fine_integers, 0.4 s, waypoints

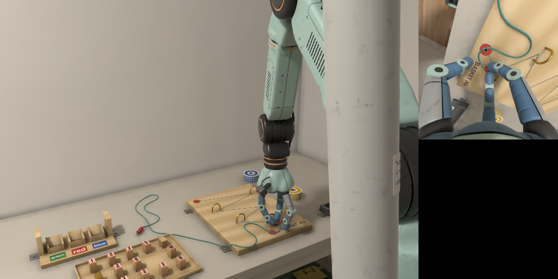R 331 -235 39, -6 1 -100, 96 -26 -6, 23, tips 0 -39 147, 11 1 148, -6 7 147. Base. Camera -174 483 548, 69 -65 -31, -69 -72 -2
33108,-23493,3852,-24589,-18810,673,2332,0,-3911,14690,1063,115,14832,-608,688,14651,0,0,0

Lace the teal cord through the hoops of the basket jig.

33083,-23402,3665,-24557,-18806,669,2667,0,-2749,14997,1764,513,14832,-1307,1087,14650,1,4,1
